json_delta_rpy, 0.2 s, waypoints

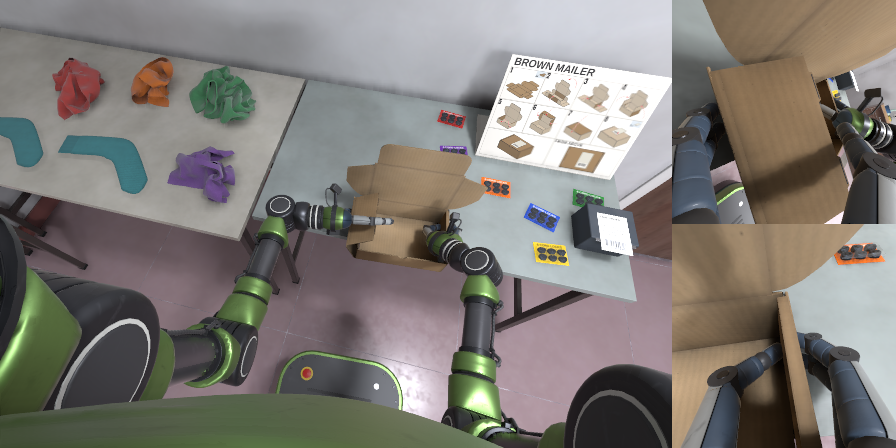R 563 -213 806, 74 -9 -67, -9 -100 4, 3, tips 0 -8 143, 12 12 147, -12 13 144. L 527 -7 867, 40 -76 -51, -38 -65 66, 126, tips 0 69 145, 12 -76 145, -12 -72 145. Base. Camera 94 11 1642, 46 8 -89, 17 -99 0

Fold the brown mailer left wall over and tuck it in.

{"right": {"position": {"x": -1.4, "y": 1.1, "z": -5.5}, "rotation": {"roll": 0.2, "pitch": 0.4, "yaw": 0.2}, "grip": 0.00, "thumb": {"thumb_x": 0.0, "thumb_y": 17.0, "thumb_z": -8.0}, "index": {"index_x": 0.0, "index_y": -27.6, "index_z": -14.5}, "middle": {"middle_x": 0.0, "middle_y": -12.3, "middle_z": -4.9}}, "left": {"position": {"x": -0.9, "y": -5.3, "z": 0.9}, "rotation": {"roll": 1.7, "pitch": 1.5, "yaw": -4.5}, "grip": 0.86, "thumb": {"thumb_x": 0.0, "thumb_y": -0.1, "thumb_z": 0.1}, "index": {"index_x": 0.0, "index_y": 7.1, "index_z": 1.8}, "middle": {"middle_x": 0.0, "middle_y": 8.0, "middle_z": 2.0}}}
